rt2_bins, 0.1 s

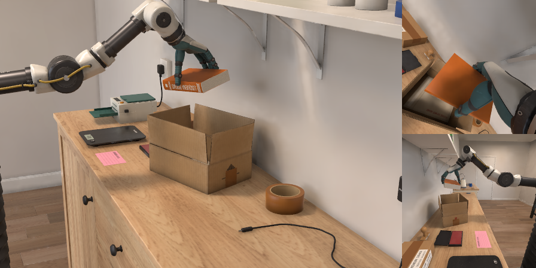R 736 -284 1154, 11 -11 -99, 94 34 7, 96, tips 16 -16 122, 21 109 121, 4 108 125, -12 107 122, -28 104 102. Camera 85 -1834 1517, 38 87 -31, 92 -40 0

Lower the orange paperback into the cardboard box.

0 128 128 123 128 128 128 3 128 128 128 128 128 128 128 128 128 128 128 128 128 128 128
